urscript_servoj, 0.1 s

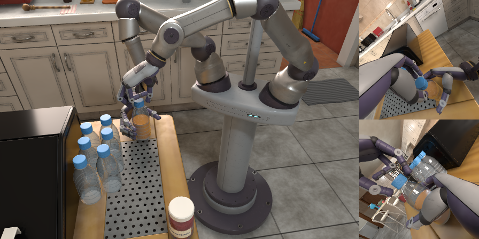R joints 30 39 140 -61 -75 70, 499 -229 893, 32 94 -9, 95 -32 0, 90, tips 16 -2 137, 27 105 138, 5 105 138, -17 105 133. L joints -52 52 76 -27 34 25, 492 -251 978, -2 -1 -100, -73 69 1, 47, tips 17 -20 137, 25 -83 138, 5 -83 137, -11 -31 88. Camera 1101 208 1491, -70 -35 -62, -44 90 -1
servoj([0.5178, 0.6874, 2.4448, -1.0623, -1.3025, 1.2267]) # right
rq_move(37) # right
set_thumb([0.016, -0.002, 0.137]) # right
set_index([0.027, 0.105, 0.138]) # right
set_middle([0.005, 0.105, 0.138]) # right
set_ring([-0.017, 0.105, 0.133]) # right
servoj([-0.9017, 0.9140, 1.3185, -0.4735, 0.5847, 0.4280]) # left
rq_move(142) # left
set_thumb([0.017, -0.020, 0.137]) # left
set_index([0.025, -0.083, 0.138]) # left
set_middle([0.005, -0.083, 0.137]) # left
set_ring([-0.011, -0.031, 0.088]) # left

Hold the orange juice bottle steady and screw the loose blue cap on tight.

servoj([0.5327, 0.6837, 2.4437, -1.0784, -1.3007, 1.2309]) # right
set_index([0.028, 0.105, 0.138]) # right
set_ring([-0.016, 0.105, 0.133]) # right
servoj([-0.9038, 0.9120, 1.3073, -0.4660, 0.5972, 0.4203]) # left
rq_move(143) # left
set_thumb([0.017, -0.019, 0.137]) # left
